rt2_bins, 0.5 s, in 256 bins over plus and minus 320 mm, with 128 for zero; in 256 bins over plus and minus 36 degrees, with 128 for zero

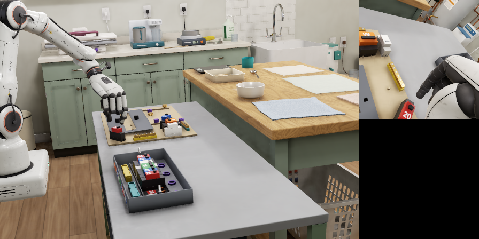R 465 262 102, 0 0 -100, 60 -80 0, 31, tips 22 30 177, 22 103 178, 9 62 105, -14 57 93, -31 56 84. Base. Camera 337 -1584 605, 20 94 -27, 97 -23 -5

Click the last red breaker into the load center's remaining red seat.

0 128 127 128 128 128 128 197 128 128 128 128 128 128 128 128 128 128 128 128 128 128 128 128 128 128
